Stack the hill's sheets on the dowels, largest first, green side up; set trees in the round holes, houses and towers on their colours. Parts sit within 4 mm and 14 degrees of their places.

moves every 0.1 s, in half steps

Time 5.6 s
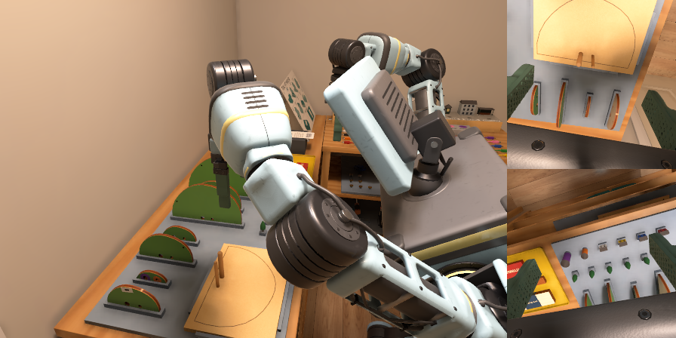C527 R557588475500600500472500404110e625550509 L487586394500600499472499404110e516567333

hold
B500499500
B501496500
B502493501
B503489501
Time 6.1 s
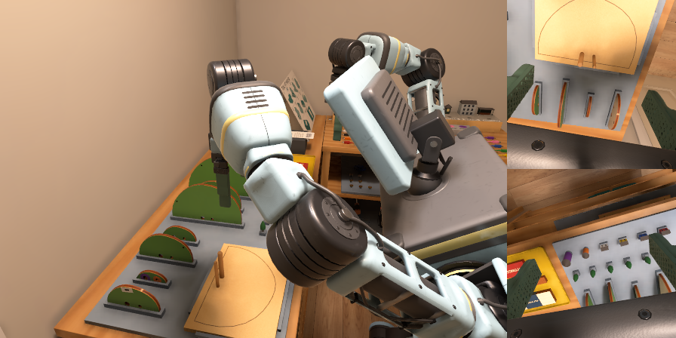C527 R557588476500600501472501404110e625550510 L487586395500600500472500404110e516567334

B503485502
B504482502
B505479502
B506476502
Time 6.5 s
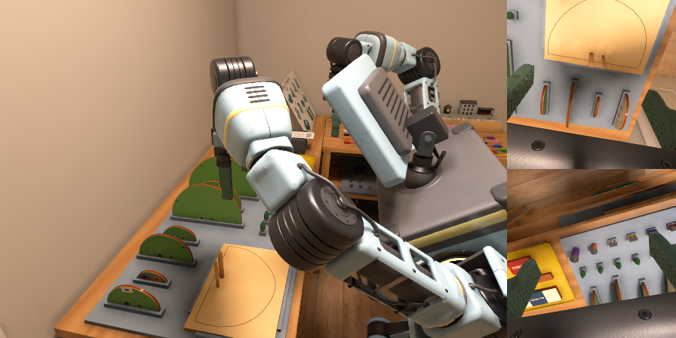C527 R557588483500600500472500404110e625550518 L488586401500600500472499404110e517567341

B506473503
B507470503
B507468503
B508466503
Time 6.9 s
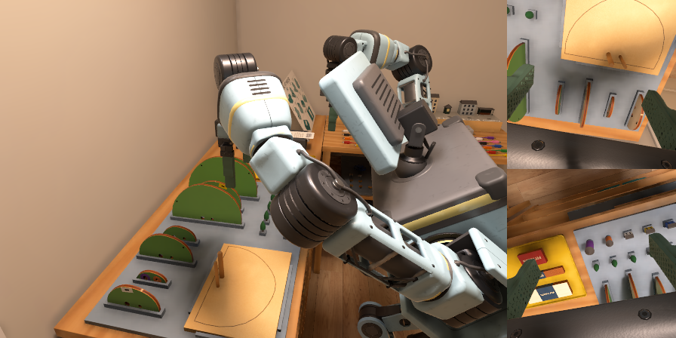C527 R557588497500600500473500404110e624550531 L489586414500600500473499404110e518567353

B508464504
B509463504
B509462504
B509462504
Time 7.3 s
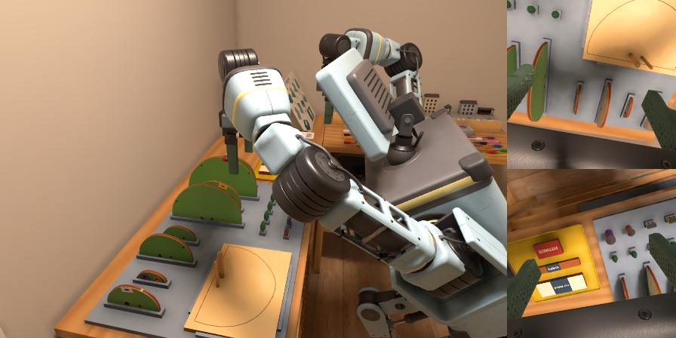C527 R557588512500600500474500403110e624550547 L489586429500600499474499403110e520567368

B509461504
B509461504
B509462504
B509462504
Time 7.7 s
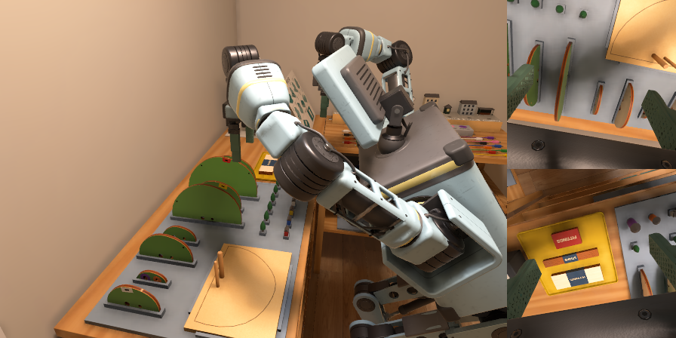C527 R557588529500600500475500403110e623550564 L490586445500600499475499403110e521567384

B509463503
B508465503
B508467503
B507469504
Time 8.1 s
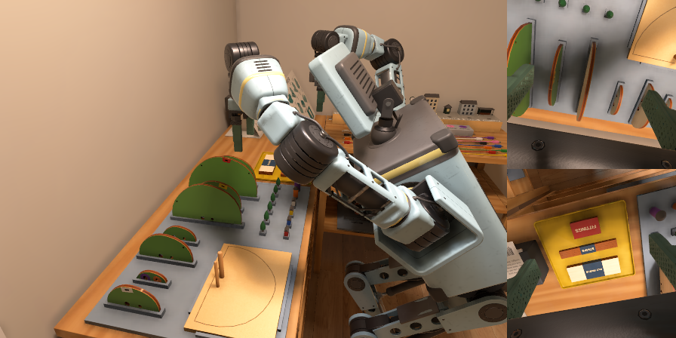C527 R556588542500600500476500403110e622550580 L490586457500600499476499403110e522567399

B507471503
B506474503
B505477502
B505480502
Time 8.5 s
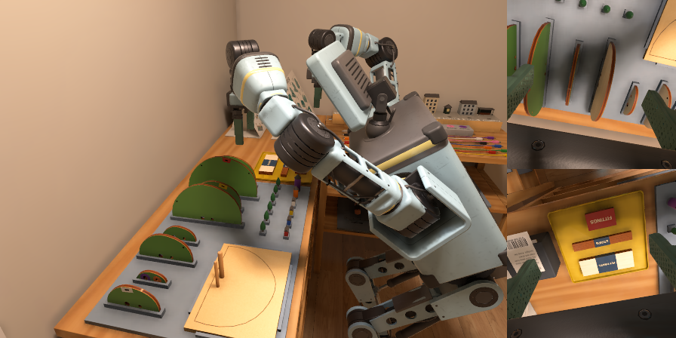C527 R555588554500600500477500403110e621550592 L490586469500600499477499403110e523567410

B504483502
B503486502
B502490501
B502494500
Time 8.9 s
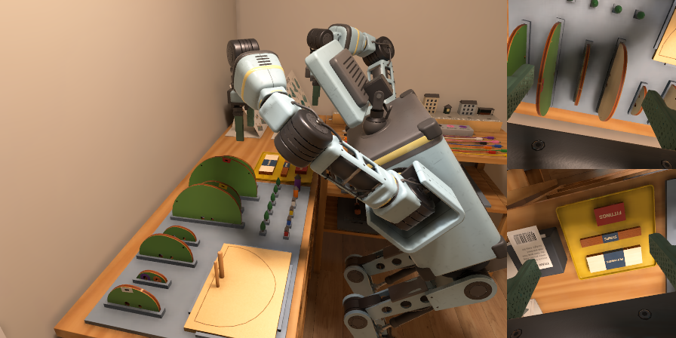C527 R555588561500600500478500403110e621550598 L490586475500600499478499403110e523567416

hold
hold
hold
hold
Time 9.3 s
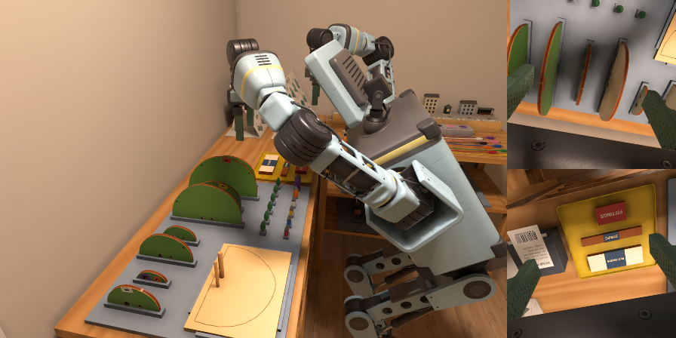C527 R555588561500600500478500403110e621550599 L490586476500600499478499403110e523567416

hold
hold
hold
R500496500 L500496500
R502486499e505484496 L502484499e504482500
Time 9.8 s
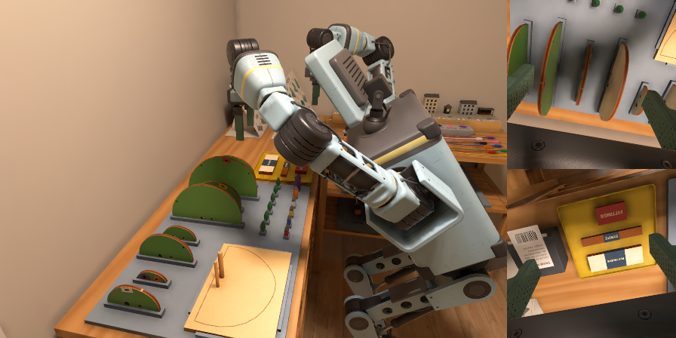C527 R555588562500600500477500403110e621550599 L490586476500600499478499403110e523566417

R502470499e510466492 L504468498e509466501
R504454498501500502500e509456490 L504454500501500502500e510456504
R502448499e507454491 L500450500e510456509
R500452500e505454491 L498452501e509456507
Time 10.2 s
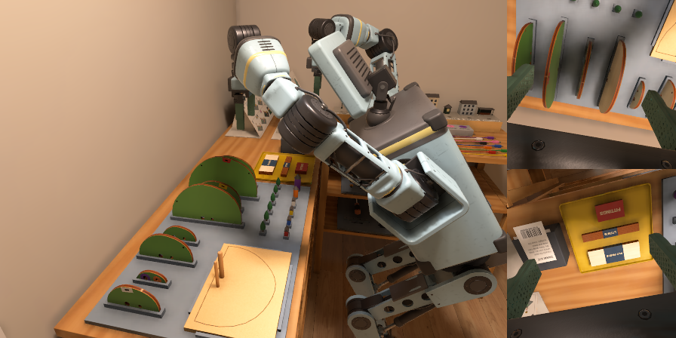C527 R556578561499600501478501403110e622541597 L491576476499600500478500403110e525558418

R498458501e503456492 L498456501e509458505
R498458501e504458494 L500458500e509458505
R500458500e502458495 L500460500e507460506
R500460500e502458495 L500462500e506460504
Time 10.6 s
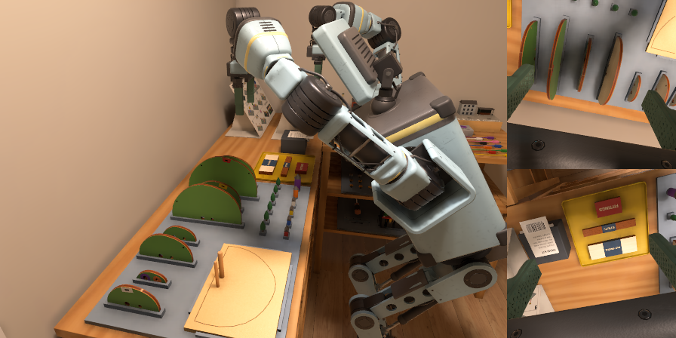C527 R556569561499600501478500403110e623532595 L491567476499600500478499403110e527549419

R498462501e500458496 L498462501e506460504
R498470501e501460497 L498470501e504462500
R498484501e500472500 L496486502e499476498
R498498501499500498500 L498500501499500498500e497492499
